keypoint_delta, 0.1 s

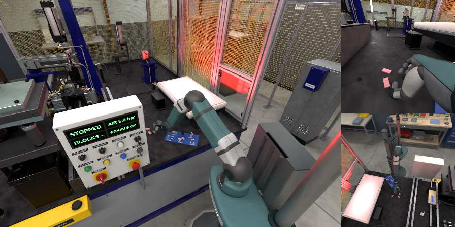R -144 846 966, -61 79 7, 5 -5 100, 15, tips 17 26 107, 18 69 108, 6 43 74. Base. Camera 871, -1 58 81, 100 1 0

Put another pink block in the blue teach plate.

R478509512480484496484487505t500500500i500500500m500500499 B500500500
